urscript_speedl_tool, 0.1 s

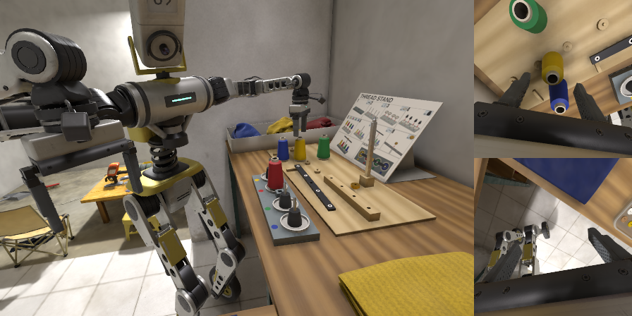R -233 170 305, 0 100 0, -61 0 -79, 110. L 253 261 949, -1 100 0, -61 0 -79, 72. Base. Camera 1208, -3 35 93, 100 9 0

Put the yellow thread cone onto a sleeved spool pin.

speedl(in_tool([0.000, 0.000, 0.000, 0.00, 0.00, 0.00]), a=5) # right
rq_move(0) # right
speedl(in_tool([0.000, 0.000, 0.000, 0.00, 0.00, 0.00]), a=5) # left
rq_move(88) # left
set_base([0.000, 0.000, 0.00])
